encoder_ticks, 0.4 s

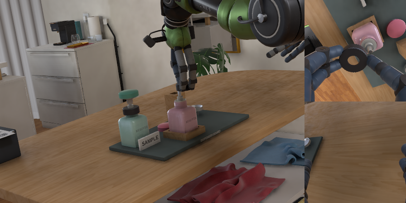R joints 35 5 77 72 -102 21, 546 -295 132, 72 42 -55, 35 -91 -24, 126, tips 0 -75 146, 12 74 147, -12 74 147. L joints -10 -4 109 9 -68 166, 490 135 151, -3 1 -100, 92 -39 -3, 32, tips 0 24 145, 12 -25 146, -12 -25 146. Torso joints 815. Base. Camera -446 903 407, 79 -56 -23, -60 -79 -14
2449,2101,2922,2867,883,2286,126,0,-75,146,12,74,147,-12,74,147,1936,2008,3291,2147,1270,3940,32,0,24,145,12,-25,146,-12,-25,146,815,0,0,2048

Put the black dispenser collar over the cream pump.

2449,2102,2921,2868,883,2286,126,0,-75,146,12,74,147,-12,74,147,1938,2022,3273,2150,1273,3939,17,0,11,141,12,-16,144,-12,-15,144,815,0,0,2048
